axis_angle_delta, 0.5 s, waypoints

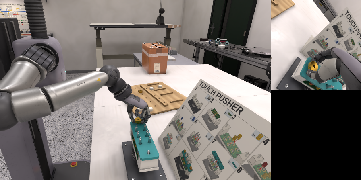R 419 -304 865, -1 1 -100, 99 -17 -1, 20, tips 13 24 104, 21 56 105, 5 57 105, -8 36 47. Base. Camera 300 -837 1220, 18 90 -39, 98 -19 2

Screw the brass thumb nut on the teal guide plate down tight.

position: 0.0 -0.2 0.1; rotation: 0.00 0.00 -1.00 63.4; gripper: 0.5; thumb: 0.1 1.3 -0.4; index: -0.2 -0.9 -0.2; middle: -0.1 -0.9 -0.3; ring: 0.0 0.0 0.0
base: 0.0 0.0 0.0
